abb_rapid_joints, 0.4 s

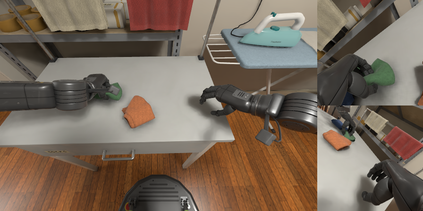R joints 125 84 -126 139 -117 23 -156, 409 -184 878, 28 27 -92, 65 65 39, 40, tips 15 19 125, 21 74 125, 4 75 125, -13 75 122, -27 77 109. L joints 120 56 -123 130 33 -67 97, 507 223 845, 24 3 -97, -97 -9 -24, 29, tips 15 -24 124, 21 -68 126, 4 -69 125, -12 -69 121, -27 -72 109. Torso joints 183. Base. Head 0 46. Camera 152 -1 1254, 57 0 -82, 0 -100 0
T_ROB_R: MoveAbsJ [125.4,83.8,-126.3,138.7,-117.2,23.0,-155.9], vmax, fine, tool0;
T_ROB_R: g_MoveTo 40.4;
T_ROB_R: Set_thumb [14.8,19.1,124.5];
T_ROB_R: Set_index [21.2,74.4,125.4];
T_ROB_R: Set_middle [3.9,74.6,125.0];
T_ROB_R: Set_ring [-12.6,74.7,121.7];
T_ROB_R: Set_little [-27.4,76.9,109.5];
T_ROB_L: MoveAbsJ [119.6,56.1,-123.5,129.8,33.4,-67.3,97.3], vmax, fine, tool0;
T_ROB_L: g_MoveTo 29.1;
T_ROB_L: Set_thumb [15.1,-24.3,124.4];
T_ROB_L: Set_index [20.8,-67.8,125.5];
T_ROB_L: Set_middle [4.2,-69.0,125.3];
T_ROB_L: Set_ring [-12.4,-68.7,121.4];
T_ROB_L: Set_little [-27.5,-71.7,109.3];
Set_torso [183.4];
Set_base [0.0,0.0,0.0];
Set_head [-0.1,45.7];

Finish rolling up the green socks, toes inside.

T_ROB_R: Set_thumb [14.6,19.5,124.0];
T_ROB_R: Set_index [21.1,74.7,125.0];
T_ROB_R: Set_middle [3.9,74.7,125.1];
T_ROB_R: Set_ring [-12.2,75.2,121.4];
T_ROB_R: Set_little [-27.0,77.2,109.4];
T_ROB_L: MoveAbsJ [119.6,55.8,-123.2,128.9,33.9,-66.7,96.8], vmax, fine, tool0;
T_ROB_L: g_MoveTo 13.6;
T_ROB_L: Set_thumb [15.2,-31.3,124.5];
T_ROB_L: Set_index [20.8,-57.0,125.0];
T_ROB_L: Set_middle [4.2,-61.0,125.4];
T_ROB_L: Set_ring [-12.4,-60.8,121.4];
T_ROB_L: Set_little [-27.6,-63.3,109.3];
